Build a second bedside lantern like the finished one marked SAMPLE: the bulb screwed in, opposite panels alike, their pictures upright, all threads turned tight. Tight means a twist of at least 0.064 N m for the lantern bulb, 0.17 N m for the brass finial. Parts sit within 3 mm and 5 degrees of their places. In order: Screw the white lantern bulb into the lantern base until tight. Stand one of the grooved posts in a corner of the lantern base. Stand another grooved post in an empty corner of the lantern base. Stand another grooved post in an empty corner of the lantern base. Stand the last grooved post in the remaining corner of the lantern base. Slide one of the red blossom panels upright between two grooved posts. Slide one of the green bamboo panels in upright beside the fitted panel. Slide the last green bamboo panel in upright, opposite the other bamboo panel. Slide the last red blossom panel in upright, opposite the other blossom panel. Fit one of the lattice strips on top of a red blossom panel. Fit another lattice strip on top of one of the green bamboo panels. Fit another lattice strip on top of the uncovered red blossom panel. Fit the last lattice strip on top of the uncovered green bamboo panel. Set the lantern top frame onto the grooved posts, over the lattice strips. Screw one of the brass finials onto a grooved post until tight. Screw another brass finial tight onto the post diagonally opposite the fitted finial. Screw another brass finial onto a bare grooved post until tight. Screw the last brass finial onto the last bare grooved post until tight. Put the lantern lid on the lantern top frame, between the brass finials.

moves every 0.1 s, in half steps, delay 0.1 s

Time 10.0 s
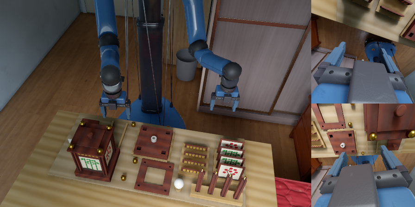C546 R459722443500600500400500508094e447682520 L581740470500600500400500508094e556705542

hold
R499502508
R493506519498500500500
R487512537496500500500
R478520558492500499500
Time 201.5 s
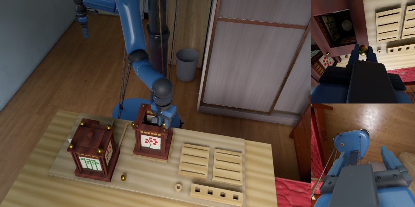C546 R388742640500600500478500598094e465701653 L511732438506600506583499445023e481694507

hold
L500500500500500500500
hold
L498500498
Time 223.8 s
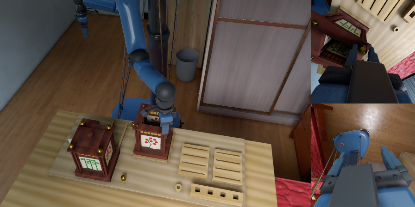C546 R388742640500600500478500598094e465701653 L510737436500600500526500403031e482695509

L500500500500384500500
L500498500500384500500
L500498500500384500500
L500500500500390500500
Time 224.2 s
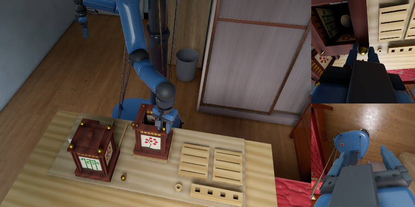C546 R388742640500600500478500598094e465701653 L510737436500600500592500460031e482695509

L500500500500412500500
L500500502500440500469
L500500500500468500500
L500500500
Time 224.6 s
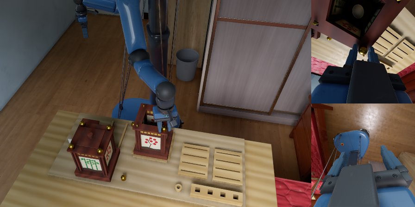C546 R388742640500600500478500598094e465701653 L510737436499600500598501518031e482695509

hold
hold
hold
L500500500500506500500
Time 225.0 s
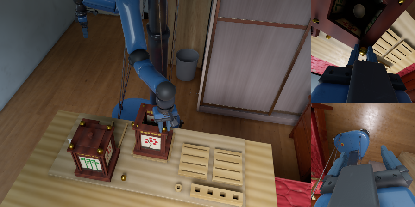C546 R388742640500600500478500598094e465701653 L510737436499600500598501520024e482695509

L500502500500540500500
L500504500500576500500
L500506500500598500500
L500506500500612500500
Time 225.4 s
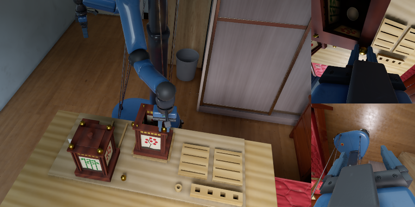C546 R388742640500600500478500598094e465701653 L510737436499600500598501480024e482695509

L500508500500616500500
L500508500500616500500
L500508500500616500500
L500508500500618502500
